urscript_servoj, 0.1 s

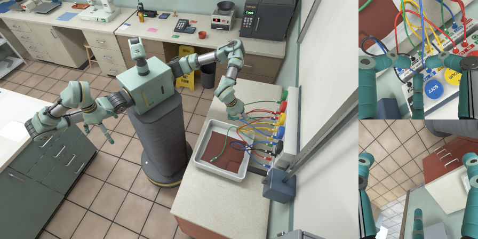R joints 162 69 -105 123 -110 163 116, 218 -346 441, 0 0 -100, 57 82 0, 142, tips 0 -82 147, 71 41 147, -71 41 147. L joints 122 36 -114 108 124 -115 39, 532 270 289, 30 40 -87, -47 85 23, 26, tips 0 21 133, 18 -11 132, -18 -11 132. Torso joints 437. Base. Camera 852 -349 1132, -51 33 -79, 63 77 -8
servoj([2.8297, 1.2123, -1.8348, 2.1518, -1.9204, 2.8389, 2.0286]) # right
rq_move(0) # right
set_thumb([0.000, -0.082, 0.147]) # right
set_index([0.071, 0.041, 0.147]) # right
set_middle([-0.071, 0.041, 0.147]) # right
servoj([2.1242, 0.6361, -1.9863, 1.8774, 2.1718, -2.0011, 0.6750]) # left
rq_move(208) # left
set_thumb([0.000, 0.021, 0.133]) # left
set_index([0.018, -0.011, 0.132]) # left
set_middle([-0.018, -0.011, 0.132]) # left
set_torso([0.437])
set_base([0.000, 0.000, 0.0000])

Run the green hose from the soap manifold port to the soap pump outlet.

servoj([2.1482, 0.5803, -1.9840, 1.8284, 2.2253, -1.8200, 1.0422]) # left
set_thumb([0.000, 0.021, 0.132]) # left
set_middle([-0.019, -0.011, 0.132]) # left
